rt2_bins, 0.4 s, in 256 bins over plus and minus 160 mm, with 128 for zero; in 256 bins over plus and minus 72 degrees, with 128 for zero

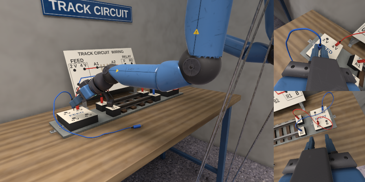R 453 -267 209, 64 -9 -77, -13 -99 0, 38. L 575 351 121, 72 41 -56, 50 -87 1, 12. Base. Camera -102 607 342, 72 -65 -26, -68 -74 -4

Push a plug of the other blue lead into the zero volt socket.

0 128 128 128 128 128 128 151 130 130 111 128 128 128 255 128 128 128
